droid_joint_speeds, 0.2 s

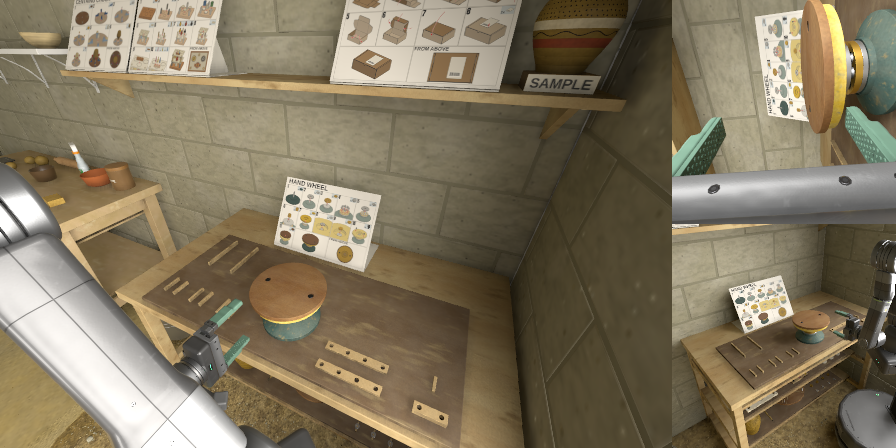R joints -31 46 124 88 -86 80, 370 -66 196, 55 -84 -5, -3 4 -100, 110. Torso joints 468. Base. Camera -102 -38 731, 72 -44 -53, -52 -85 0

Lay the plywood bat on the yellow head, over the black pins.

[-0.14, -0.29, 0.02, 0.15, -0.03, -0.27, 0.00, 0.000, 0.000, 0.000, 0.00]
